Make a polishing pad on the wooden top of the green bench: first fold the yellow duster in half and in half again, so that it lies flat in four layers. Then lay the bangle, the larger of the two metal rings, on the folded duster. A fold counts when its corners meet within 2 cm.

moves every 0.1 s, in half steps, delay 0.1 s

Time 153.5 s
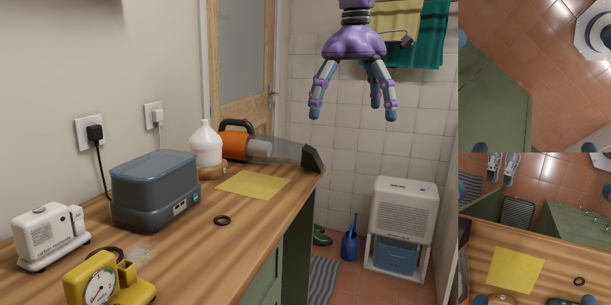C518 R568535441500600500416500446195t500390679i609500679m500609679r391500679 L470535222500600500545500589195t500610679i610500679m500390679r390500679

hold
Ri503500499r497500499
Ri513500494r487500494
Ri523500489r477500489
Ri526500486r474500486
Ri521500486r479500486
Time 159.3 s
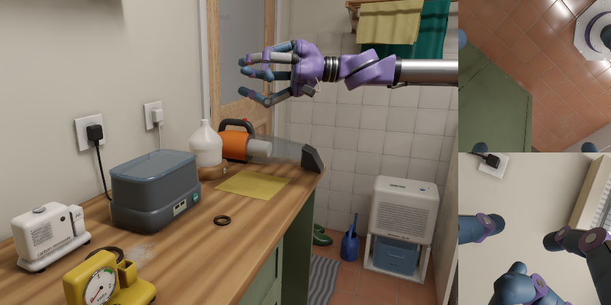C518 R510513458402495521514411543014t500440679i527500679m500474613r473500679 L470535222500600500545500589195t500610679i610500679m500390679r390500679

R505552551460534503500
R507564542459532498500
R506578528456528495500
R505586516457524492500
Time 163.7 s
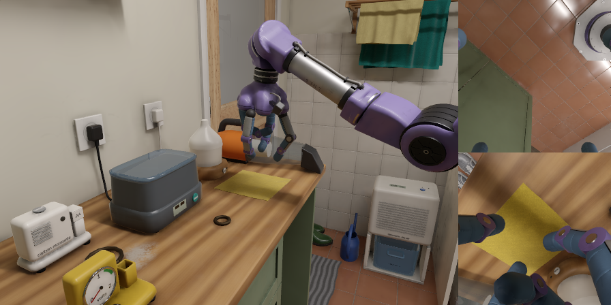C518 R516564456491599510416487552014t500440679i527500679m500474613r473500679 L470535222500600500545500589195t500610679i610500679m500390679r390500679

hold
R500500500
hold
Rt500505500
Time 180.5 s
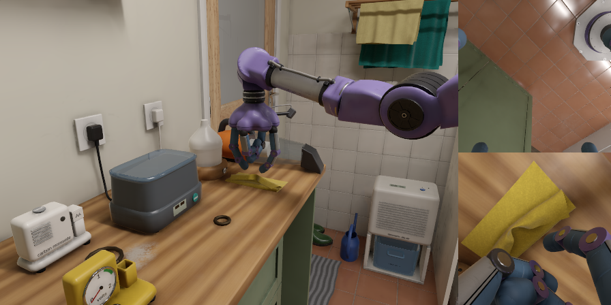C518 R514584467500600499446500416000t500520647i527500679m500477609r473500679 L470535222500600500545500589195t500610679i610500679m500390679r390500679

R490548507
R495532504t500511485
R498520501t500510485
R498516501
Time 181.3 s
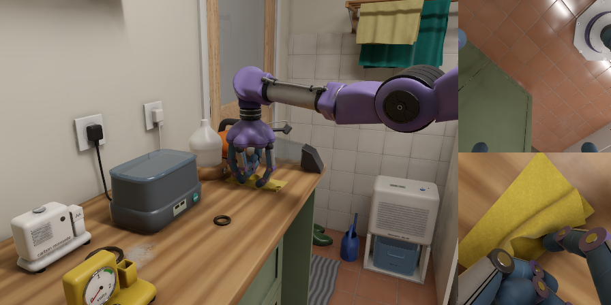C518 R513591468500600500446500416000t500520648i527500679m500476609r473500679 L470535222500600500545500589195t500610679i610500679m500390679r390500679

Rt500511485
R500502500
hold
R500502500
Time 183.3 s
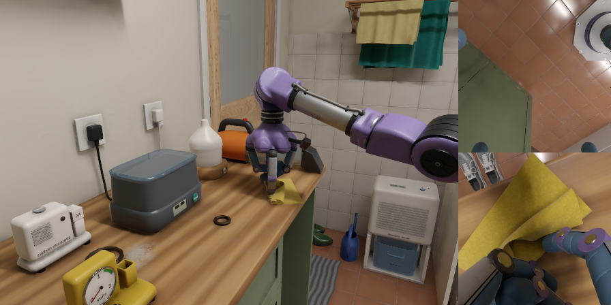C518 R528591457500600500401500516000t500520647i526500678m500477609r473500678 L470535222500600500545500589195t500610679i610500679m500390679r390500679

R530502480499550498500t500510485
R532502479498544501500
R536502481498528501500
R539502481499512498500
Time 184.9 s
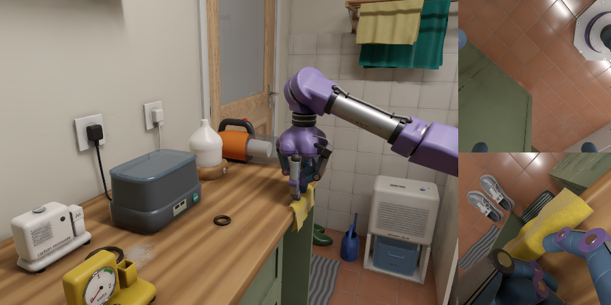C518 R545591448500600500411500546000t500520648i526501678m500476608r473500678 L470535222500600500545500589195t500610679i610500679m500390679r390500679

hold
Rt500511486
Rt500511485
hold
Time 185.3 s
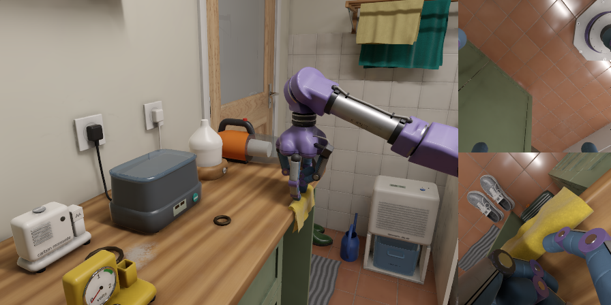C518 R545591448500600500411500546000t500520646i526501678m500477609r473500678 L470535222500600500545500589195t500610679i610500679m500390679r390500679

hold
Rt500510486
hold
Rt500510486
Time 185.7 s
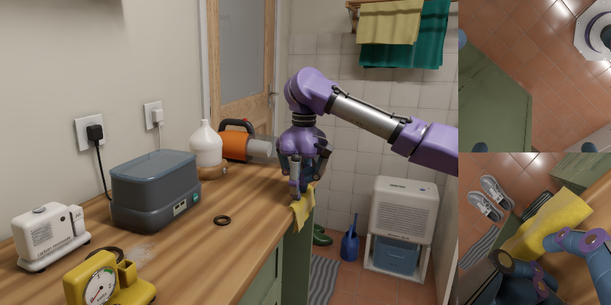C518 R545591448500600500411500546000t500520647i526501678m500476609r473500678 L470535222500600500545500589195t500610679i610500679m500390679r390500679

hold
hold
hold
Rt500510485
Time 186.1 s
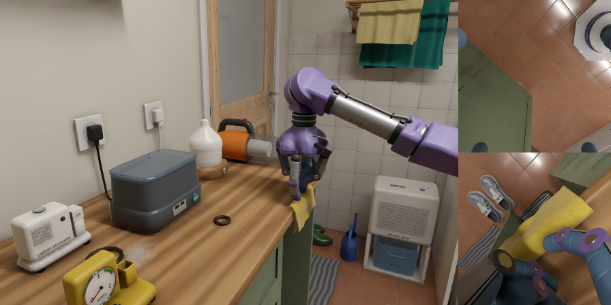C518 R545591448500600500411500546000t500520646i526501678m500477609r473500678 L470535222500600500545500589195t500610679i610500679m500390679r390500679

hold
hold
Rt500510486
Rt500510487
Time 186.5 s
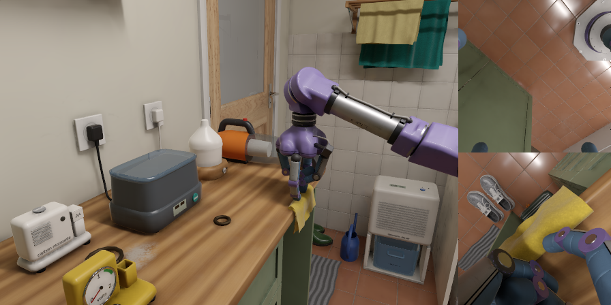C518 R545591448500600500411500546000t500520646i526501678m500476609r473500678 L470535222500600500545500589195t500610679i610500679m500390679r390500679

hold
hold
R486502508
R469502515
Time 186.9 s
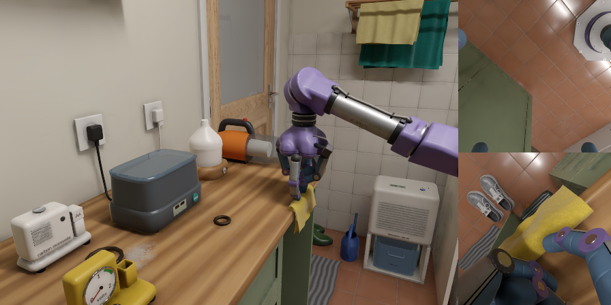C518 R544591448500600500411500546000t500520646i526500678m500477609r473500678 L470535222500600500545500589195t500610679i610500679m500390679r390500679

R455502521t500510485
R449502525
R446502528
R443502527t500510486
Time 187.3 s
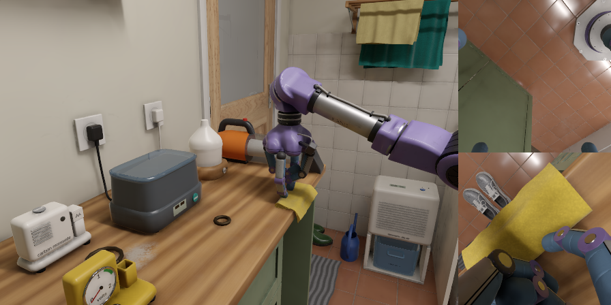C518 R534591454500600499411501546000t500520646i526499678m500476609r474499678 L470535222500600500545500589195t500610679i610500679m500390679r390500679

R443502527t500510487
R446502528
R453502524
R463502517
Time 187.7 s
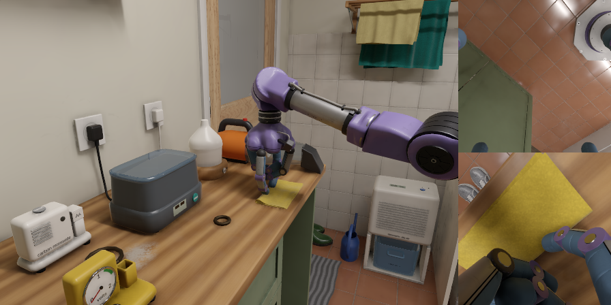C518 R522591460501600499411501545000t500520647i526499678m500476609r474499678 L470535222500600500545500589195t500610679i610500679m500390679r390500679

R477502509
Rt500510485
hold
hold
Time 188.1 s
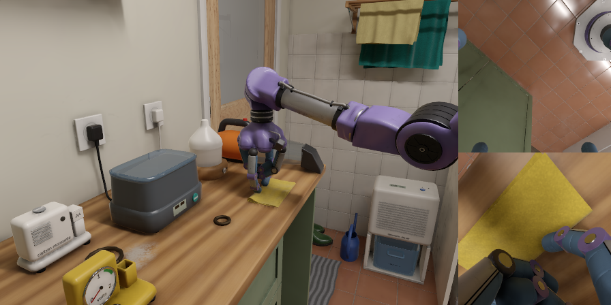C518 R520591460500600500411500545000t500520646i526499678m500476609r474499678 L470535222500600500545500589195t500610679i610500679m500390679r390500679

R503492500t500510486
R507484500t500510487
R525484494
R538490487
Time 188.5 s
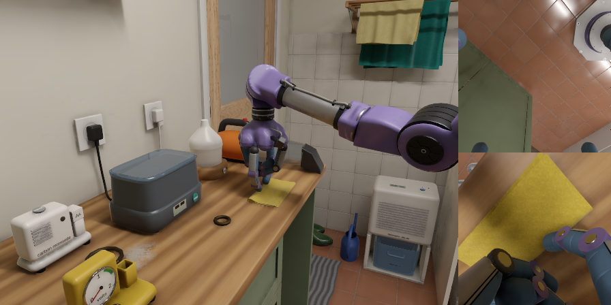C518 R524589459500600501411500545000t500520648i527500679m500476608r473500679 L470535222500600500545500589195t500610679i610500679m500390679r390500679

R537502490
R524510492
R512514496t500510485
R504514499
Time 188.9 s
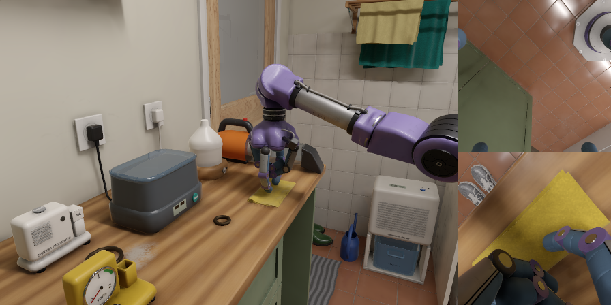C518 R528591458500600500411500545000t500521646i527500679m500477609r473500679 L470535222500600500545500589195t500610679i610500679m500390679r390500679

hold
Rt500510486
R500502500500498500500t500510487
hold
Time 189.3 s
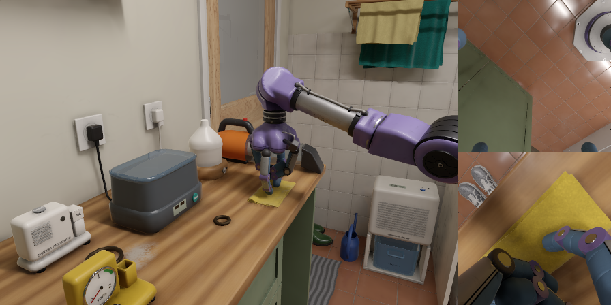C518 R528591458500600500411500545000t500520647i527500679m500476608r473500679 L470535222500600500545500589195t500610679i610500679m500390679r390500679

hold
Ri493500500r507500500
hold
Rt500510485i493500500r507500500
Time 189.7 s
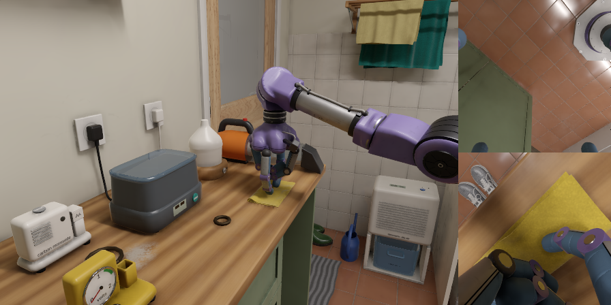C518 R528591458500600500411500545000t500520646i522500679m500477609r477500679 L470535222500600500545500589195t500610679i610500679m500390679r390500679

Ri493500500r507500500
Ri493500499r507500499
Rt500510486i493500499r507500499
Rt500510487i492500498r508500498
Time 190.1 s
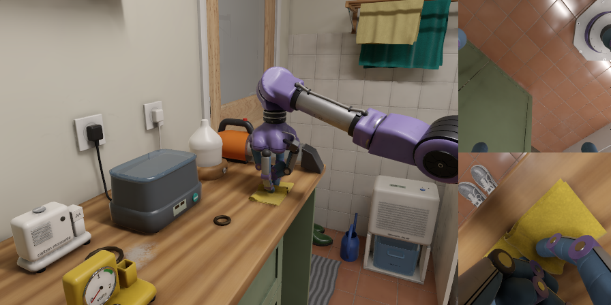C518 R528591458500600500411500545000t500520646i514500678m500476609r485500678 L470535222500600500545500589195t500610679i610500679m500390679r390500679

Ri491500498r509500498
Ri493500498r507500498
Rt500510486
hold
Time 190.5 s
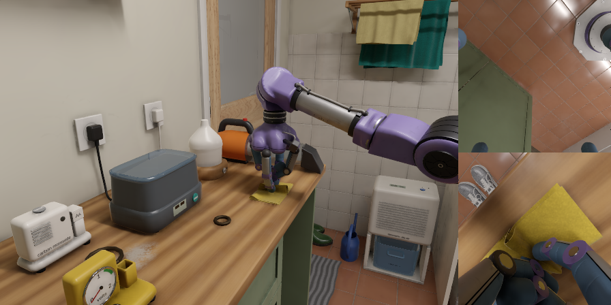C518 R528591458500600500411500545000t500521645i510500678m500477609r490500678 L470535222500600500545500589195t500610679i610500679m500390679r390500679

hold
R500488500t500510486
R502474499
R500456497508500501500t500510486
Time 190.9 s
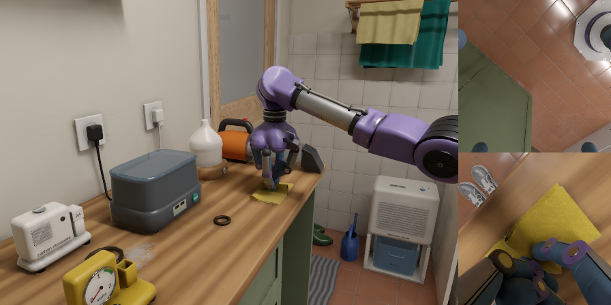C518 R528589458500600500411500545000t500521646i510500678m500476609r490500678 L470535222500600500545500589195t500610679i610500679m500390679r390500679

R500446497516502501500t500510487
R500440497521502502500t500510486
R500440497522500503500
R501448494521500502500
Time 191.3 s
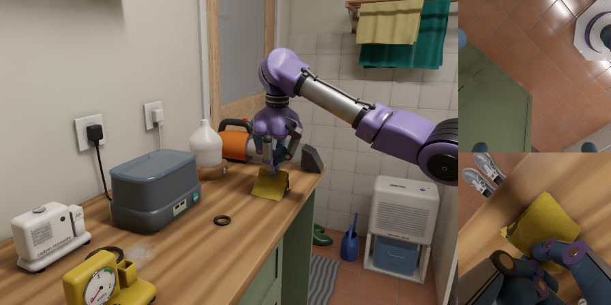C518 R528576458498599515411491545000t500521645i510500678m500477609r490500678 L470535222500600500545500589195t500610679i610500679m500390679r390500679

R500458497518502501500
R499476498t500510486
hold
Rt500510486
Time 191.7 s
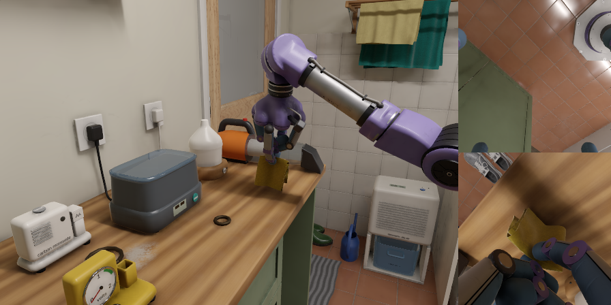C518 R528570458497597523411487545000t500521646i510500678m500477609r490500678 L470535222500600500545500589195t500610679i610500679m500390679r390500679

Rt500510487
Rt500510486
hold
hold
